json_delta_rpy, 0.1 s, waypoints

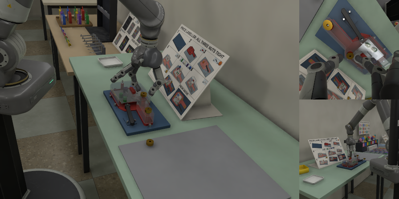R 524 137 961, 0 0 -100, -94 33 0, 35, tips 0 -30 175, 30 125 157, 0 28 178, -30 125 157. Base. Camera 608 -770 1450, -6 86 -51, 99 12 9

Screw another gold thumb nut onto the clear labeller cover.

{"arm": {"position": {"x": 0.2, "y": -0.4, "z": -3.0}, "rotation": {"roll": 0.0, "pitch": 0.1, "yaw": 7.3}, "grip": 0.24, "thumb": {"thumb_x": 0.0, "thumb_y": -0.1, "thumb_z": -0.1}, "index": {"index_x": 0.0, "index_y": -0.1, "index_z": 0.1}, "middle": {"middle_x": 0.0, "middle_y": 0.3, "middle_z": -0.2}, "ring": {"ring_x": 0.0, "ring_y": 0.0, "ring_z": -0.1}}}
